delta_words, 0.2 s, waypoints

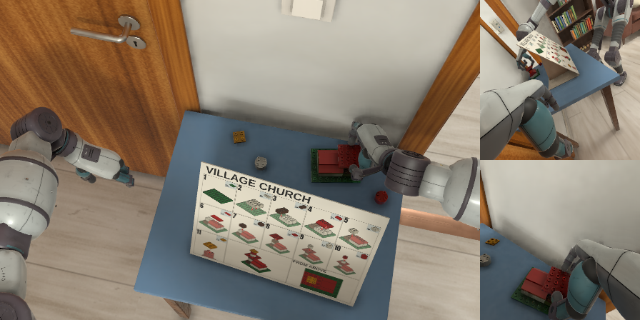R 253 1378 573, -26 97 4, 1 -4 100, 33, tips 24 22 138, 24 95 140, 9 55 79. L -355 1353 503, 0 100 1, -99 0 13, 50, tips 21 -10 153, 21 -106 155, 9 -54 93. Base. Camera 1449, -2 93 38, 100 2 0

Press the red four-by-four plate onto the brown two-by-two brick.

R down 11 tipnear 1 close 15t500512498i501488497m500500500 L down 1 away 1 tipaway 0 close 1t500500500i500500500m500500499 B500500500
